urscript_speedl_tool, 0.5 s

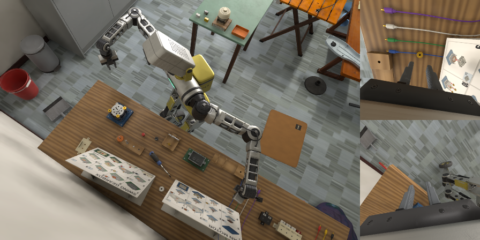R -418 1233 870, 0 100 0, 91 0 41, 30. L 364 1308 73, 0 100 0, -64 0 -77, 33. Base. Camera 1394, 3 93 37, 100 -3 0

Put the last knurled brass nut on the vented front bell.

speedl(in_tool([0.000, 0.000, 0.000, 0.00, 0.00, 0.00]), a=5) # right
rq_move(185) # right
speedl(in_tool([0.017, -0.002, 0.031, 0.00, -0.01, -0.06]), a=5) # left
rq_move(179) # left
set_base([0.000, 0.000, 0.000])
